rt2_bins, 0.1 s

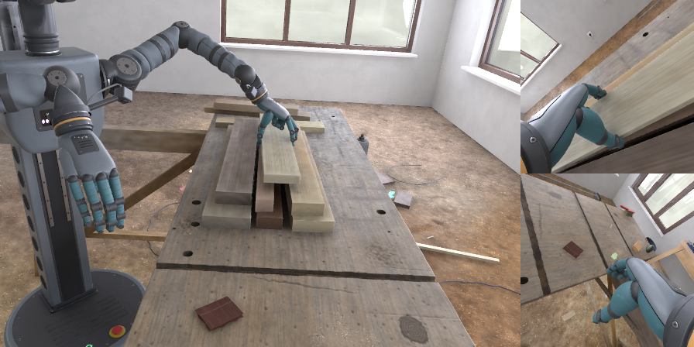R 500 -80 182, 0 1 -100, 100 -9 0, 86, tips 11 -5 124, 21 96 126, 4 96 126, -12 96 122, -28 96 107. L 303 558 103, 0 0 -100, -68 -74 0, 86, tips 16 3 125, 24 -98 125, 7 -98 126, -10 -42 56, -22 -42 51. Camera 1111 -329 553, -63 65 -43, 70 72 5

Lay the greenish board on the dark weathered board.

0 128 128 128 128 128 128 27 128 128 128 128 128 128 128 128 128 128 128 128 128 128 128 119 119 128 128 128 126 65 128 128 128 128 128 128 128 128 128 128 128 128 128 128 128
